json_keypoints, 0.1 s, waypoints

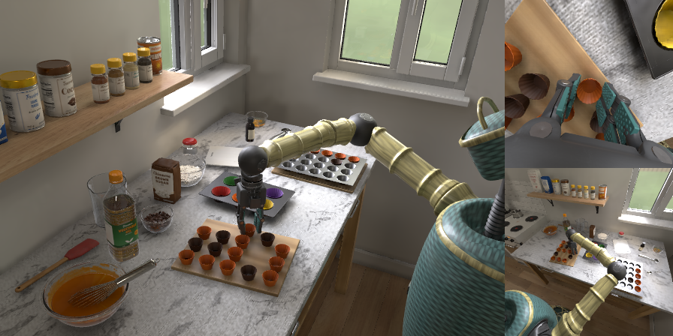R 691 96 49, 0 0 -100, -64 -77 0, 39. Base. Camera 18 1096 913, 49 -73 -48, -82 -57 4
{"arm": {"points": [690.9, 95.8, 169.2, 710.3, 118.8, 49.3, 672.5, 73.2, 49.0]}, "base": [0.0, 0.0, 0.000]}

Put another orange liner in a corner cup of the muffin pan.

{"arm": {"points": [693.7, 85.1, 199.1, 712.5, 107.1, 79.2, 676.2, 63.3, 79.0]}, "base": [-0.6, 0.0, 0.000]}
